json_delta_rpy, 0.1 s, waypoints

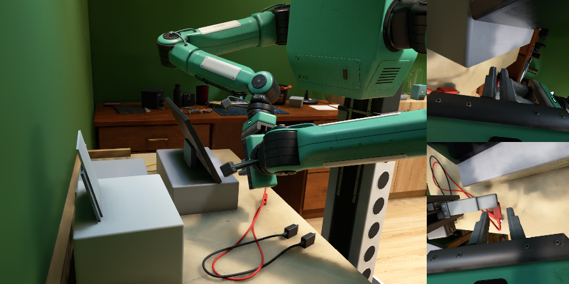R 454 74 76, 42 37 -83, -25 -83 -49, 30. L 484 77 72, -24 -84 -49, -13 -48 87, 7. Camera 988 694 372, -53 -80 -28, -84 55 4

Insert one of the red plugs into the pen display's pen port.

{"right": {"position": {"x": 2.2, "y": 2.7, "z": -3.4}, "rotation": {"roll": 0.0, "pitch": -0.1, "yaw": 0.1}}, "left": {"position": {"x": 0.2, "y": 0.8, "z": -0.1}, "rotation": {"roll": 0.1, "pitch": -0.2, "yaw": -0.2}, "grip": 0.00}}
